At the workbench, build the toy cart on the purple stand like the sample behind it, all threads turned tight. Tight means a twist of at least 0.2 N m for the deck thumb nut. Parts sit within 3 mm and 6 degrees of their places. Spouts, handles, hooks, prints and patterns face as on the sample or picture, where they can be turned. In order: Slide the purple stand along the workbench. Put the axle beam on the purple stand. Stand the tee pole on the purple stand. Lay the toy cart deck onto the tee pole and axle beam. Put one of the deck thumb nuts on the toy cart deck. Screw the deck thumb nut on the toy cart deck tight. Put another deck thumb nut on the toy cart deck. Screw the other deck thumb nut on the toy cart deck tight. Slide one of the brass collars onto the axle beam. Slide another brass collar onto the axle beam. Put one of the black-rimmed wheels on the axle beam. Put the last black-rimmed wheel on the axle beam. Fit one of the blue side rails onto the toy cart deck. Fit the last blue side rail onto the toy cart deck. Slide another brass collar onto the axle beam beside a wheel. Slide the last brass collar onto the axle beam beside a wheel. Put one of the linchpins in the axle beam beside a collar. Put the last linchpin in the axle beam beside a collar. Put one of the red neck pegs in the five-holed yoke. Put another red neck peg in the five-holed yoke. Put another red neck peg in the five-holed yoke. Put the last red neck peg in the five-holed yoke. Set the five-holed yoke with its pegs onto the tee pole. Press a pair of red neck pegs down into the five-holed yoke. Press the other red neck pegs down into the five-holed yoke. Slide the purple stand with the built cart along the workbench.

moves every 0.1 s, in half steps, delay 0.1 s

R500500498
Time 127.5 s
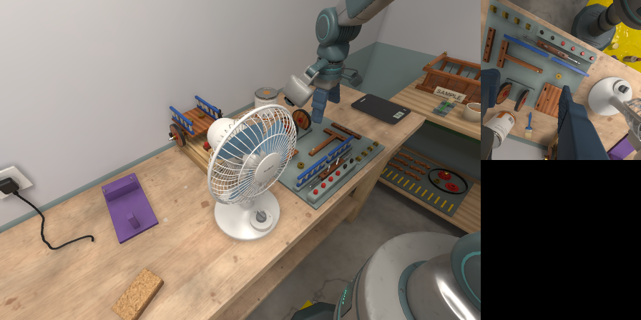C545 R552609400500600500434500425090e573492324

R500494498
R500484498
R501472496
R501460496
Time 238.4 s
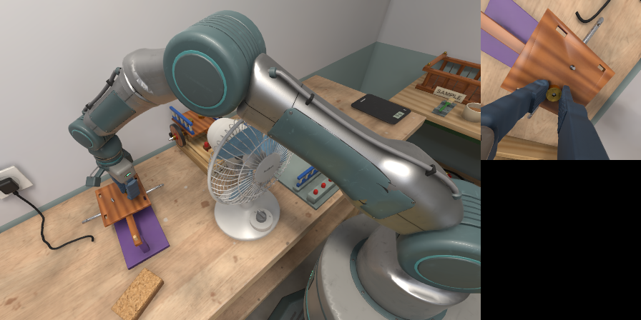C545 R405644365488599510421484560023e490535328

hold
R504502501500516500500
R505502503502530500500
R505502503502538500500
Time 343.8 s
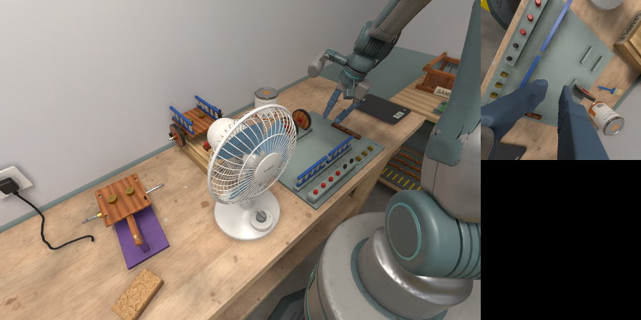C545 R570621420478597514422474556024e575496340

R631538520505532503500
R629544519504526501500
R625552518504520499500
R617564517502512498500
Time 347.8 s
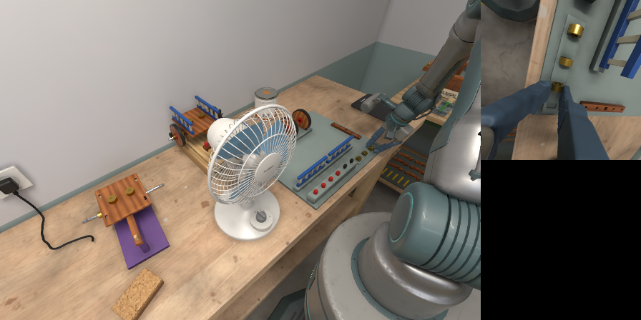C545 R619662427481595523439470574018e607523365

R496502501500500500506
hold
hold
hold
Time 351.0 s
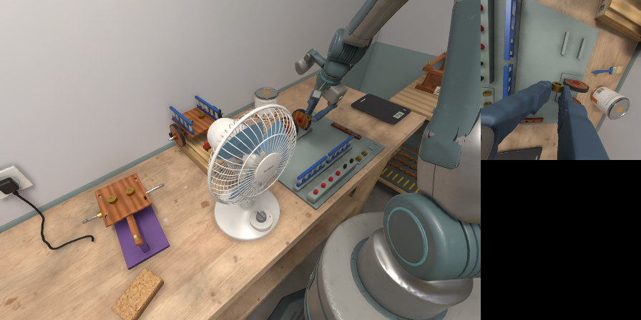C545 R550622426483596524442471576017e567497341

R371468489500502502500
R369472489
R370472487
R371476483
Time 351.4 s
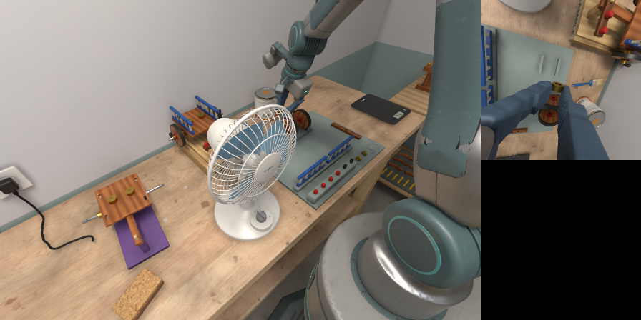C545 R523615424483596524443471577017e558496337

R369478480502502502500
R370484478
R368486474
R372494469
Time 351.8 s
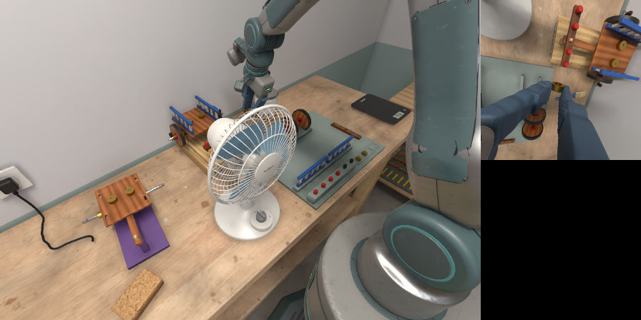C545 R496610420483595524444470577017e547497335

R371500462500502500500
R375510455
R379520448500502502500
R391536438502502502500
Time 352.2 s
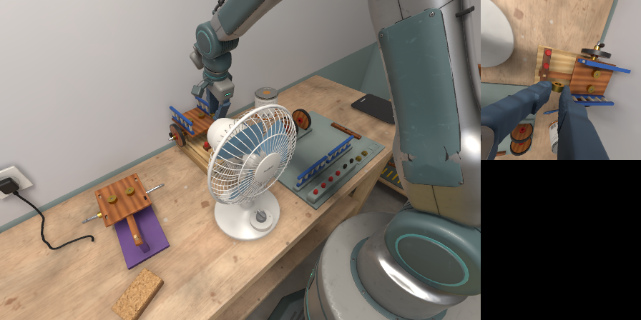C545 R470610413484596525445471578017e535501335

R401548430502502502500
R411562422500502502500
R419570422500502502500
R428580422
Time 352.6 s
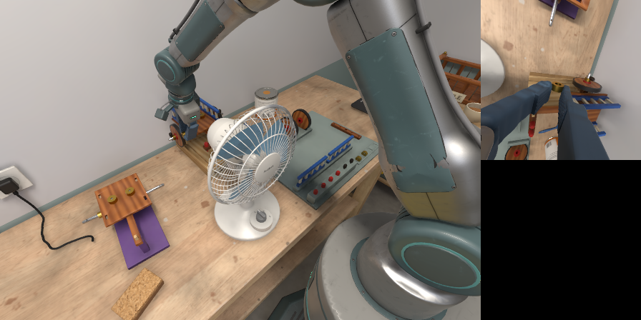C545 R448619399484595525447470579017e522507333

R435586428500502502500
R451596444
R469600464
R488586483
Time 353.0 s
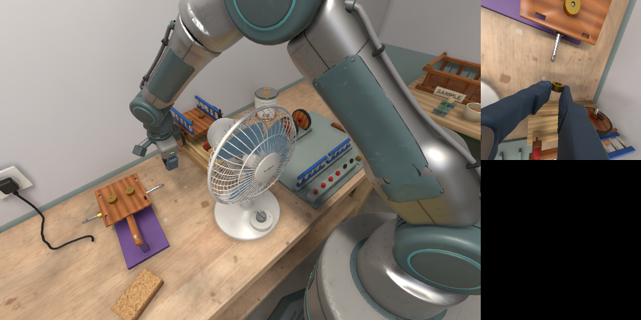C545 R435636384484595526448470580017e509515331

R499566496
R504544499
R504530499500500500500
R502514498
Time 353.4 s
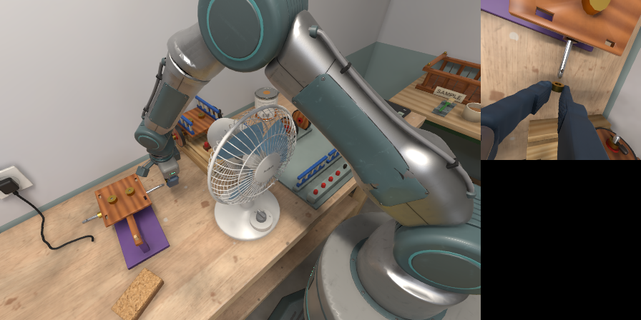C545 R433650382483595525448470580017e502523333

hold
hold
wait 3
R504500501
hold
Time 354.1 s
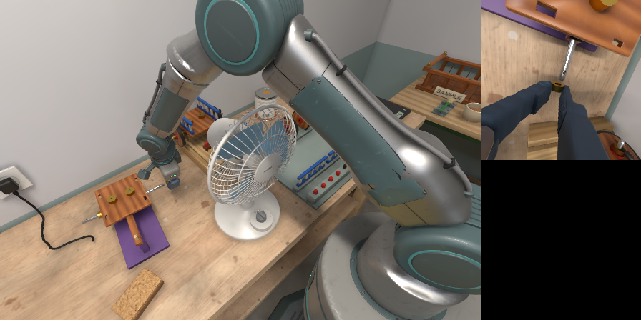C545 R433653382484595525448470580017e502524334

hold
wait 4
R497500497500502500500
R491500496
hold
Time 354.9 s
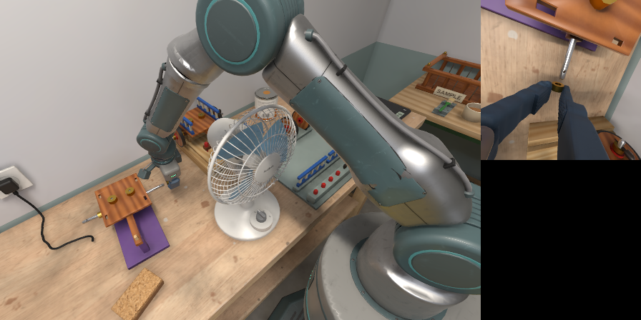C545 R433653382484595525448470580017e502524334

hold
hold
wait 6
R497502497
R493502494
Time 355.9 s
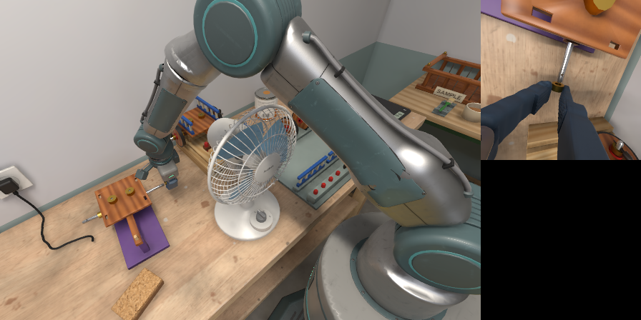C545 R432653382484595525449470580017e501525333

R490500491
R488498491
R484500488
R481500485
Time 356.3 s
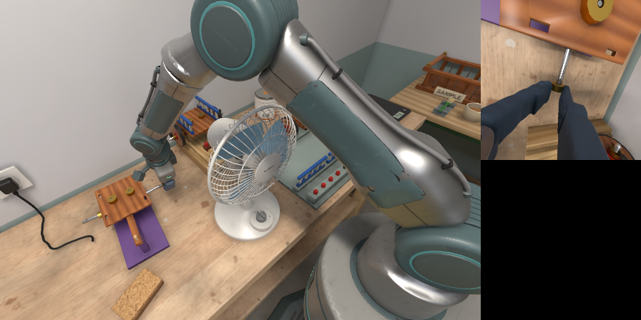C545 R429652381484595525448470580017e500525332

R477500482
R477500482
R477502482500500502500
R479500485
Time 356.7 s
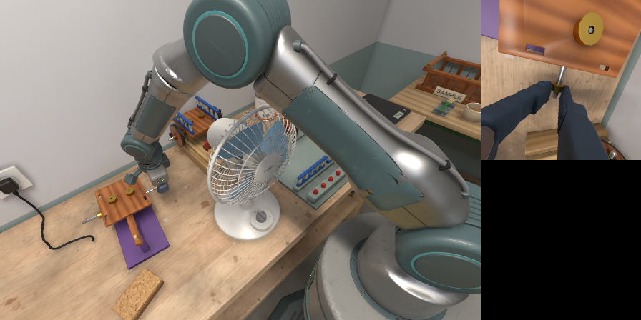C545 R425653378484595525449470580017e498527331

R479500485
R481500485
hold
R498502498
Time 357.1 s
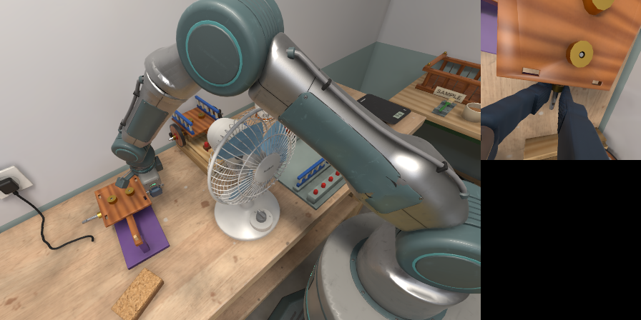C545 R420653375483595525449470581017e495529329

hold
hold
R502500498500500500510
R502500498500500500507
hold
